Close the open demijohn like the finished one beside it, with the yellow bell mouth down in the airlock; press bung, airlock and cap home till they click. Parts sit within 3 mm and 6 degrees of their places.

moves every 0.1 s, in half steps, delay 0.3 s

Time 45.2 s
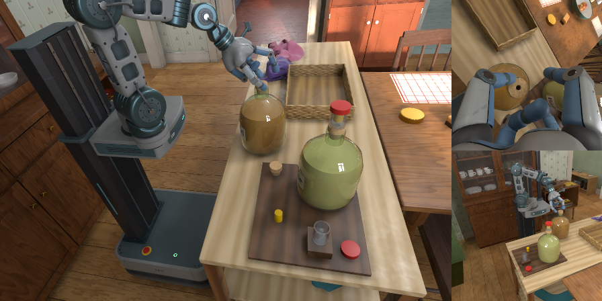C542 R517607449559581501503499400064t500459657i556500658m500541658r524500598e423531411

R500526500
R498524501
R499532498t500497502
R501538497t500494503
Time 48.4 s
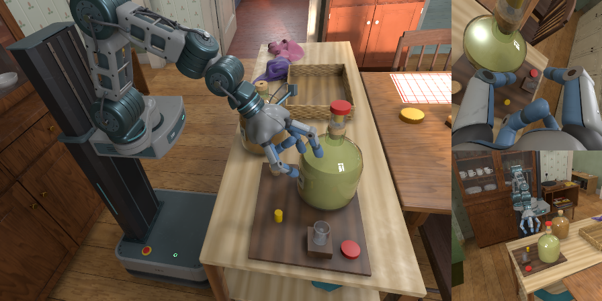C542 R532621362557577471455499411064t500459657i556500658m500541658r524500598e438535402

R528558450498516496500
R520556469496514497500
R513552482498512496500
R508544494499508498500
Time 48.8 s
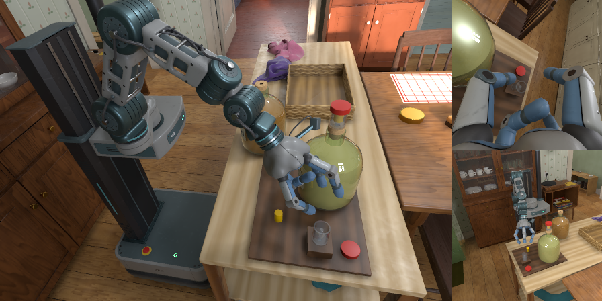C542 R539633346554576464445500417064t500459657i556500658m500541658r524500598e452543395

R504532498499504498500
R503518501
hold
hold
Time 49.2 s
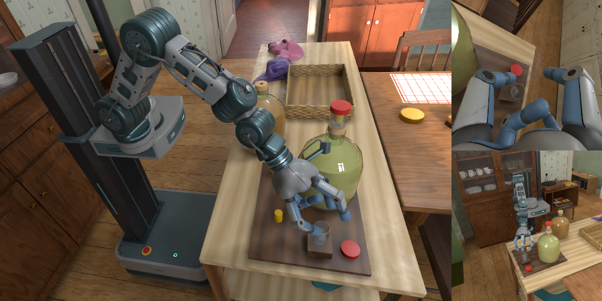C542 R541643342553575459439500421064t500459657i556500658m500541658r524500598e459548393

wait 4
R501500502
hold
R501500502
hold
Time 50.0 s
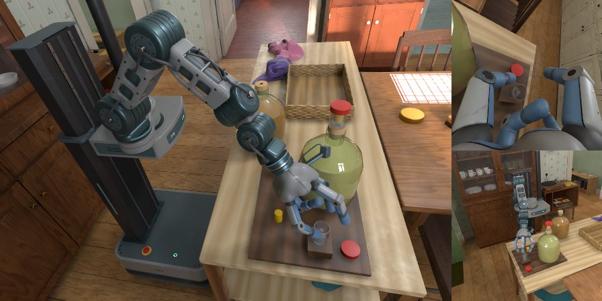C542 R541645342553574459438500421064t500459657i556500658m500541658r524500598e459548393

R500502500
R498520501
R498538501
R500546500
R500544500e518526491
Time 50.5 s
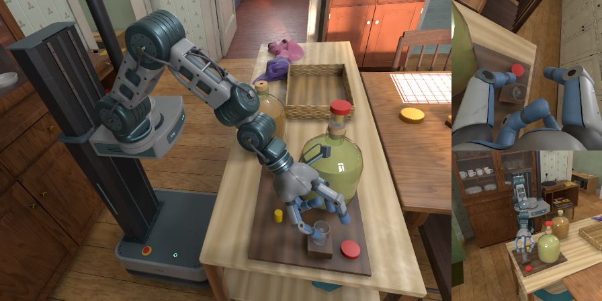C542 R541646342553574459438500421064t500459657i556500658m500541658r524500598e460549393

R500534500e510522493
R499522498
R500510500
R498504501
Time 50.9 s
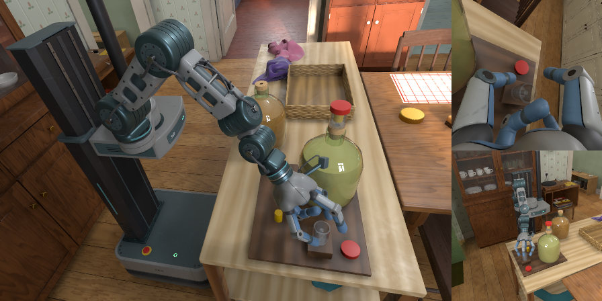C542 R541655342553574459438500421064t500459657i556500658m500541658r524500598e463554391

hold
hold
Rt500512500m500489500
Rt500517500m500486501
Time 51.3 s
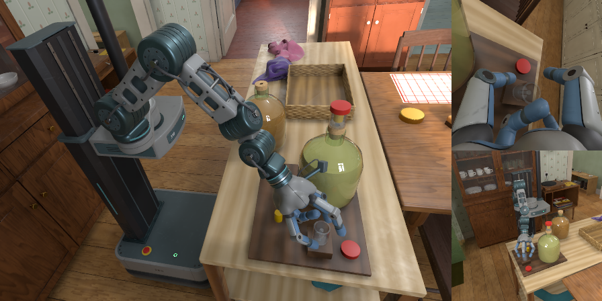C542 R541656342553574459438500421064t500459657i556500658m500541658r524500598e464554391

Rm500486500
Rm500490500
Rt500503500
Rt500504500m500491498
Rt500506499m500488497
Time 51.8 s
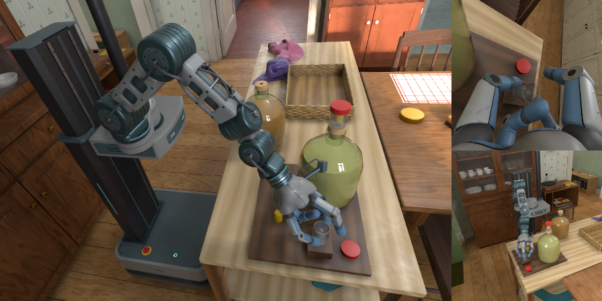C542 R541656342553574459438500421037t500474658i556500658m500529658r524500598e464554391

Rt500508498m500485495
Rt500510496m500483493
Rt500511495m500481491
Rt500512494m500480491
R501500502
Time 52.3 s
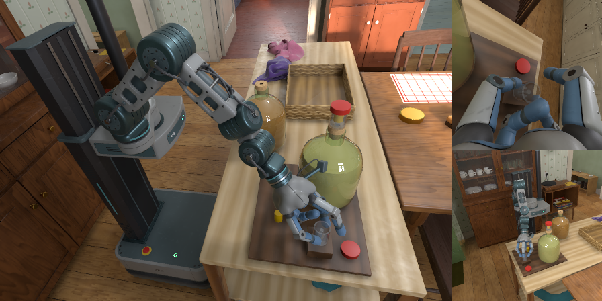C542 R541656342553574459438500421034t500474659i556500658m500527659r524500598e464554391

R501498502
R500480500t500502500m500497498
R500458500m500495497
R496434502500498500500t500504499m500493496
